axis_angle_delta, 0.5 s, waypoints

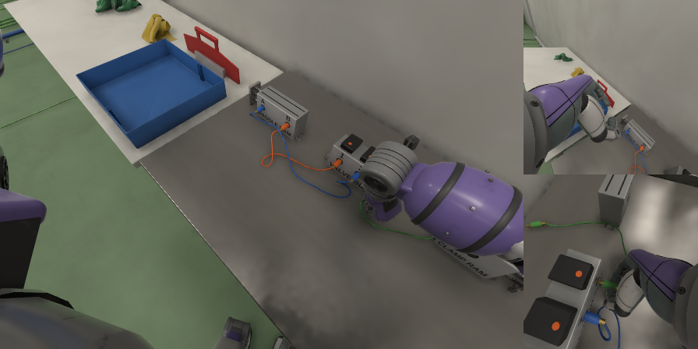R 452 -169 39, 55 21 -81, -45 -74 -50, 2, tips 17 34 106, 19 57 107, 7 45 63, -10 43 57. L 473 313 424, 40 -58 -71, -82 -57 0, 14, tips 17 -27 106, 17 -68 108, 7 -44 75, -10 -40 66. Base. Head 16 57. Camera 110 20 564, 52 15 -84, 28 -96 0

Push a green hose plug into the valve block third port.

right position: 1.8 -0.8 0.4; rotation: 0.53 -0.64 -0.56 0.3; gripper: 0.0; thumb: 0.3 2.2 -1.3; index: 0.5 -2.2 -1.6; middle: 0.0 0.0 -0.1; ring: 0.0 0.0 -0.1
left position: 0.0 0.0 0.0; gripper: 1.5; thumb: 0.0 0.1 0.0; index: 0.0 0.0 0.0; ring: 0.0 0.0 0.0
base: 0.0 0.0 0.0
